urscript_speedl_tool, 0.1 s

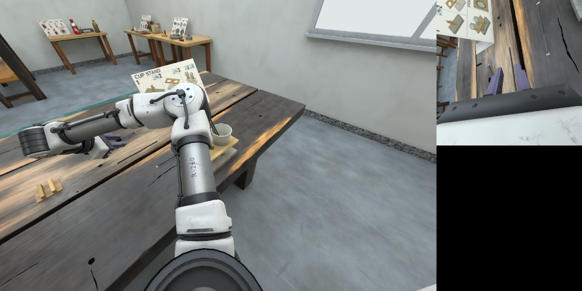R -372 395 446, 22 63 74, 69 44 -58, 27. Base. Camera 563, 0 68 73, 100 0 0

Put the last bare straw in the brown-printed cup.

speedl(in_tool([-0.228, -0.093, 0.109, -0.40, 0.31, -0.94]), a=5)
rq_move(193)
set_base([0.000, 0.000, 0.00])
